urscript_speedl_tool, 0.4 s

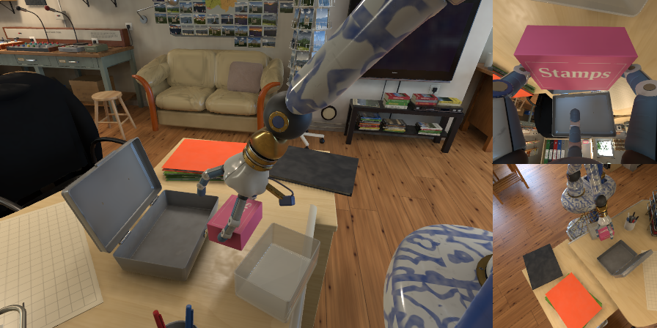R -47 371 454, -44 88 20, -75 -24 -61, 113, tips 0 -69 147, 59 35 147, -48 28 149. Camera 524, 0 51 86, 100 0 0

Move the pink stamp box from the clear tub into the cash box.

speedl(in_tool([-0.175, 0.094, 0.121, -0.14, 0.08, -0.28]), a=5)
rq_move(79)
set_thumb([-0.003, 0.001, -0.001])
set_index([0.000, 0.000, 0.000])
set_middle([0.000, 0.000, 0.000])
